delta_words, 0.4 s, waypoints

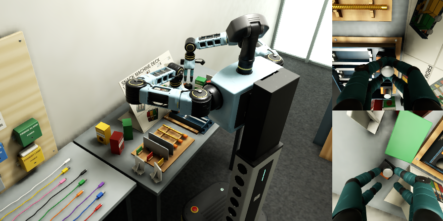R 145 1063 1639, 0 100 0, -12 0 -99, 26, tips 19 -21 131, 19 21 131, -19 21 131, -19 -21 131. L 62 1056 1368, 5 100 6, -81 0 59, 0, tips 19 5 130, 19 -6 131, -19 -6 131, -19 6 131. Base. Camera 1948, 0 63 78, 100 -1 0

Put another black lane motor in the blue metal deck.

R right 0 open 1i500500500m500500500r500500500 L right 2 down 4 ccw 5 tipright 1t500488494i500520489m500520489r500479489 B500500500
